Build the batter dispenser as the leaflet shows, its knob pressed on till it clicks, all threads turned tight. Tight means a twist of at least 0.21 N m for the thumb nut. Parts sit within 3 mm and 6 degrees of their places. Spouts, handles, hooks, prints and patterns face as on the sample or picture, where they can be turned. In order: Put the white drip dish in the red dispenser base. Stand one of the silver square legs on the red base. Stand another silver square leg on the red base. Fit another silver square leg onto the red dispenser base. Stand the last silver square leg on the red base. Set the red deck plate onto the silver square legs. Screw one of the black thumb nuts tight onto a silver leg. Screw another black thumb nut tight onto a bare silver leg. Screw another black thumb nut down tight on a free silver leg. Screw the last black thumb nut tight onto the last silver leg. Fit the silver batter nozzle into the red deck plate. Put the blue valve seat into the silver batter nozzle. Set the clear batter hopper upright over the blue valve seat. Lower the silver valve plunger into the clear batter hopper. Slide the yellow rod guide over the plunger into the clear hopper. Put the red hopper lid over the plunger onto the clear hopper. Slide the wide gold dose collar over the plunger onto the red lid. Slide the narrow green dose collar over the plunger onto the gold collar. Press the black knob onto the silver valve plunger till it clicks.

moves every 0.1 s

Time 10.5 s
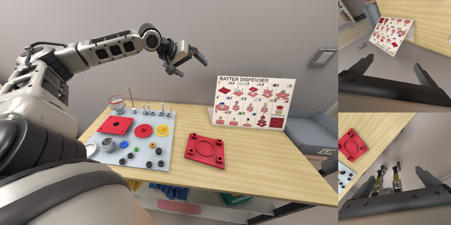C540 R584553260500600500578500437110e615509195 L523540368575553539434557550110e418524323 E539539

L465483526520493481500
L462480521524494483500
L462478514528497487500
L464478506530499491500
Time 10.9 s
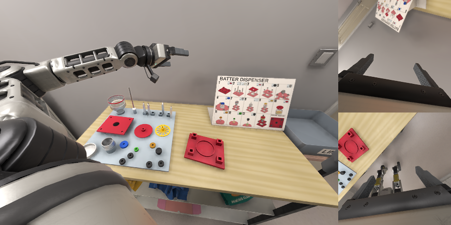C540 R584553260500600500578500437110e615509195 L507531376580515558443548566110e402532310 E539539

L467482498531501496500
L471486491531504501500
L474491487530505505500
L477497484529506509500e486497475
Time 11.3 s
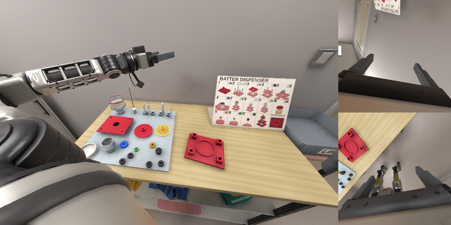C540 R584553260500600500578500437110e615509195 L494526372584491554447511584110e393534298 E539539

L480505480528507513500e489498477
L482513479527508517500e490499477
L482520479525509520500e491498478
L481528479523509522500e492496479
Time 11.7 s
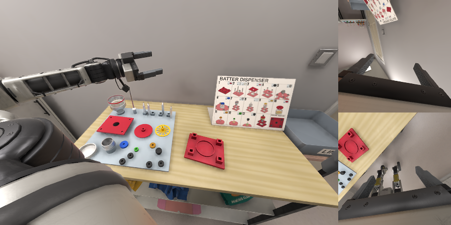C540 R584553260500600500578500437110e615509195 L485533363592497540462464585110e388533288 E539539

L479535478520509524500e492495479
L476540478517510526500e493495479
L472544479514510528500e494493479
L467546481512510529500e495492480
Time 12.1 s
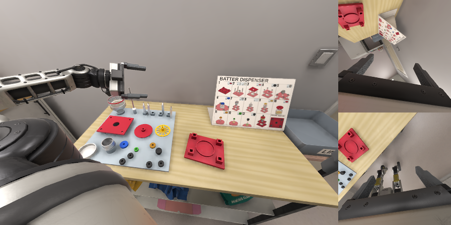C540 R584553260500600500578500437110e615509195 L474551353592526528496434575110e385531278 E539539

L462546482509510529500e496492481
L458546482506509529500e497491482
L454544482504508529500e498491483
L450540482502507529500e499491484
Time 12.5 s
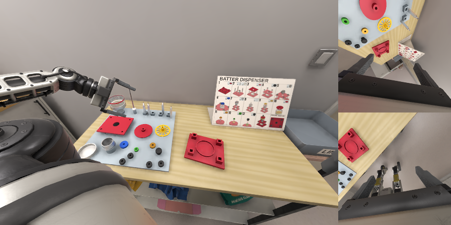C540 R584553260500600500578500437110e615509195 L454571345576562520535435567110e383527269 E539539

L448536482500506528500e499490483
L447531482498505526500e500491486
L446525483497505525500e500492487
L447520483496504524500e500492487
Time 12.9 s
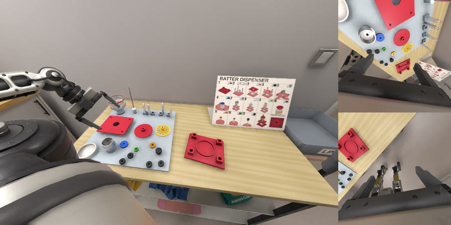C540 R584553260500600500578500437110e615509195 L430583337548587513562457565110e383523262 E539539

L450515483496502522500e501492489
L453511484496502520500e501493490
L457508485496501519500e501494491
L461505486496500517500e501494491
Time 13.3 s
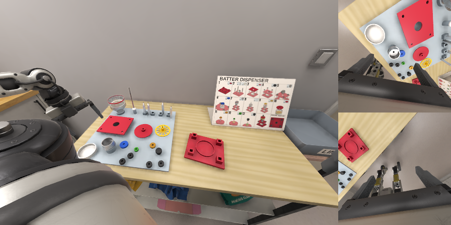C540 R584553260500600500578500437110e615509195 L410588330520598506573481566110e384521257 E539539

L467502487496500514500e501495493
L472500489496500511500e501495495
L477499491497500509500e501496496
L483499493498500507500e501497497
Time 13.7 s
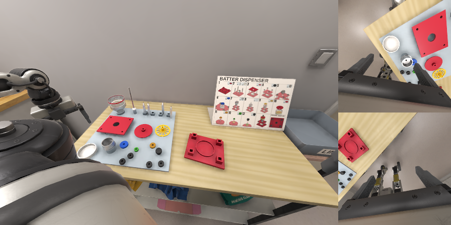C540 R584553260500600500578500437110e615509195 L398588325504600501575497566110e384519255 E539539

L489499496499500505500e501497499
L494500498499500503500e500499500
L498500499
hold
hold
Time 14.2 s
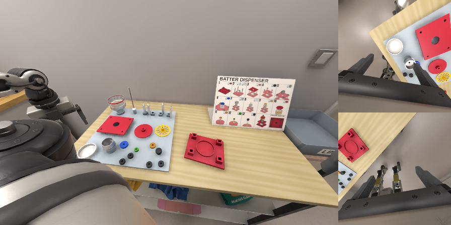C540 R584553260500600500578500437110e615509195 L396588324500600500575500566110e384518254 E539539

L500506500500500500488
L500514500
L500525500
L501535501
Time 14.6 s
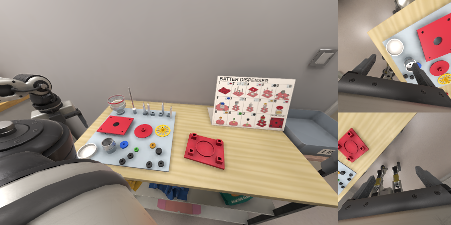C540 R584553260500600500578500437110e615509195 L396594324500600500575500566098e384519256 E539539

L501542501e498511512
L500544500e498515513
L500542500e498514512
L500537500
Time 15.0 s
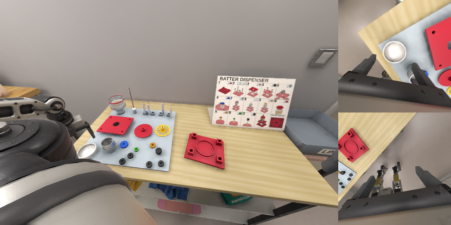C540 R584553260500600500578500437110e615509195 L396613324500600500575500566098e383525261 E539539

L500526500
L500515500
L501507500
L500503500
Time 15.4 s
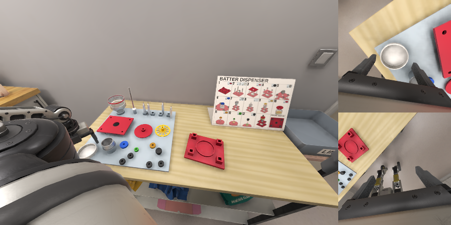C540 R584553260500600500578500437110e615509195 L396621324500600500575500566098e383527265 E539539

L500501500
L500501500
hold
hold
hold
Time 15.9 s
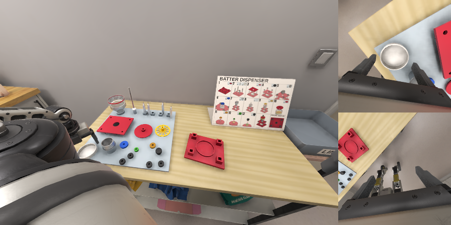C540 R584553260500600500578500437110e615509195 L396622324500600500575500566098e383527265 E539539

L499504500
L498509500
L498513500
L499514500
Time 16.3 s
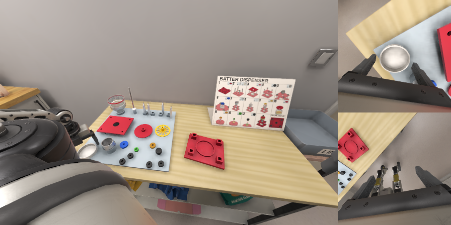C540 R584553260500600500578500437110e615509195 L396625324500600500575500566098e383528267 E539539

L500510500
hold
L500501501
L500500500500500500475
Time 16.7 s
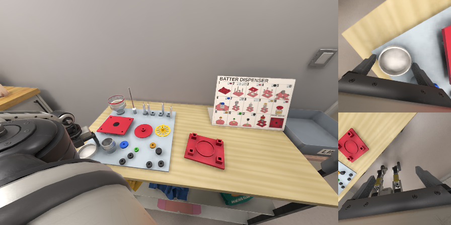C540 R584553260500600500578500437110e615509195 L396628324500600500575500566098e383529269 E539539

L500500500
hold
hold
L500499500
L500491500e499500492
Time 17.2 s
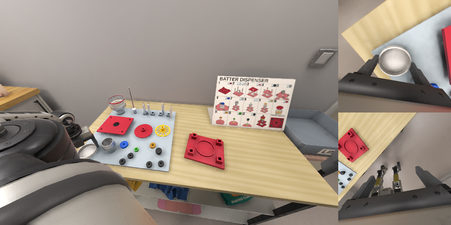C540 R584553260500600500578500437110e615509195 L396628324500600500575500566084e383528269 E539539

L500481500
L503467500
L507455499
L516453500e501487485
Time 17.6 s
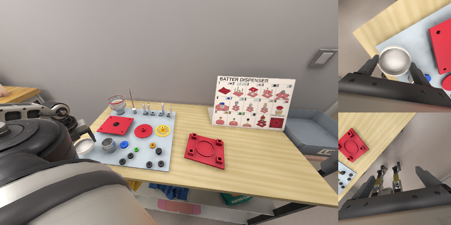C540 R584553260500600500578500437110e615509195 L397614324500600500575500566084e383524262 E539539

L526458501500501499500e501492491
L539473501e501496504
L549489502500501500500e501500518
L554499502500502500500e502504528
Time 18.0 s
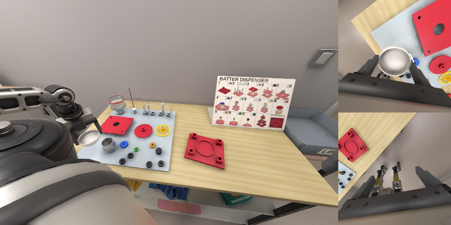C539 R584553260500600500578500437110e615509195 L413601325500600500576500565084e384522264 E539539

L555503502e502506532
L554504502500501499500e505510537
L554505502
L555504502500501500500
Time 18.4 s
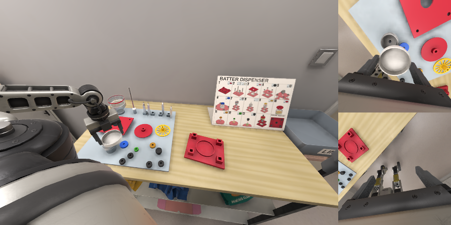C540 R584553260500600500578500437110e615509195 L437603326500600500577500564084e386525280 E539539

L555504502500502500500
L554504502
L553504501500501500500
L554504502500501500500
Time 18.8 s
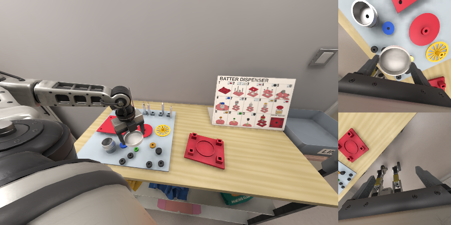C540 R584553260500600500578500437110e615509195 L458604326500600500578500562084e396531302 E539539

L554504502500501499500
L554504502500501499500
L554504502500502500500
L554504502e549511533
